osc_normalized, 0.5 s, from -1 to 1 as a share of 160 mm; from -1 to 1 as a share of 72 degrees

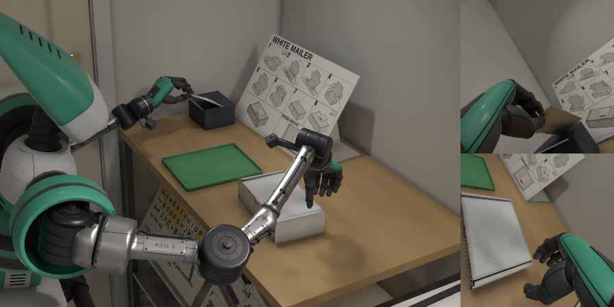R 685 -120 947, -1 0 -100, 74 67 -1, 45, tips 15 17 125, 21 77 126, 4 77 125, -13 78 122, -27 80 109. L 620 539 953, 91 21 -36, -35 -8 -93, 0, tips 15 -41 124, 21 -54 125, 4 -53 125, -13 -50 121, -27 -50 109. Base. Camera -95 -1323 1834, 37 80 -48, 91 -41 2

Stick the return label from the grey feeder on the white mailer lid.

[0.000, 0.000, 0.000, 0.000, 0.000, 0.000, 0.05, 0.000, 0.000, 0.000, 0.000, 0.000, 0.000, 0.000, 0.000, 0.000, 0.000, 0.000, 0.000, 0.000, 0.000, 0.000, -0.003, -0.030, 0.036, 0.003, -0.010, 0.001, 1.00, 0.000, 0.000, 0.000, 0.000, 0.000, 0.000, 0.000, 0.000, 0.000, 0.004, 0.007, -0.003, 0.000, 0.000, 0.000, 0.000, 0.000, 0.000]
